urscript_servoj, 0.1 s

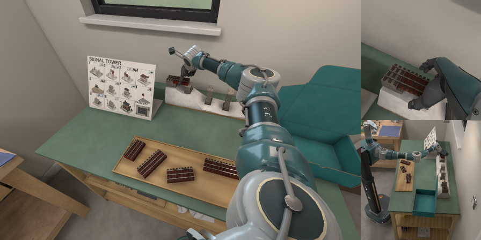R joints 85 63 -89 56 65 -50 68, 671 -577 164, 29 15 -94, 52 -85 2, 84, tips 15 -3 125, 24 96 126, 7 96 125, -9 41 69, -21 39 59. Torso joints 723. Base. Head -42 46. Camera 114 -61 606, 51 -46 -72, -67 -74 0
servoj([1.4822, 1.1030, -1.5566, 0.9764, 1.1369, -0.8646, 1.1788])
rq_move(31)
set_thumb([0.015, -0.003, 0.125])
set_index([0.024, 0.096, 0.126])
set_middle([0.007, 0.096, 0.125])
set_ring([-0.009, 0.041, 0.069])
set_little([-0.021, 0.039, 0.059])
set_torso([0.723])
set_base([0.000, 0.000, 0.0000])
set_head([-0.7331, 0.8011])

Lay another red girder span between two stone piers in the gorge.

servoj([1.5396, 1.1749, -1.5371, 1.1446, 1.0904, -0.9719, 1.2359])
rq_move(24)
set_thumb([0.015, -0.004, 0.124])
set_index([0.023, 0.098, 0.125])
set_middle([0.007, 0.098, 0.125])
set_ring([-0.010, 0.041, 0.068])
set_little([-0.021, 0.040, 0.059])
set_base([0.000, 0.000, 0.0001])
